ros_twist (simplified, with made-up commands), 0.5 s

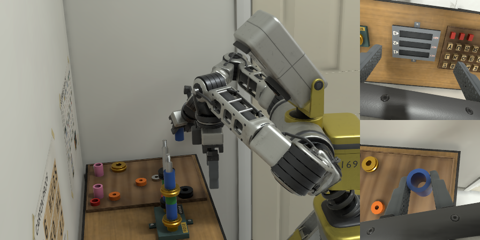R 385 -365 178, 31 -65 -69, -90 -44 0, 31. L 305 245 322, 0 0 -100, 0 100 0, 110. Base. Camera 363 1465 945, 1 -93 -37, -100 1 -5

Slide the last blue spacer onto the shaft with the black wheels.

right_twist: {linear: {x: 0.028, y: 0.194, z: 0.129}, angular: {x: 0.00, y: 0.01, z: 0.69}}
right_gripper: {position: 0.021}
left_twist: {linear: {x: 0.000, y: 0.000, z: 0.000}, angular: {x: 0.00, y: 0.00, z: 0.00}}
left_gripper: {position: 0.110}
cmd_vel: {linear: {x: 0.000, y: 0.000}, angular: {z: 0.000}}
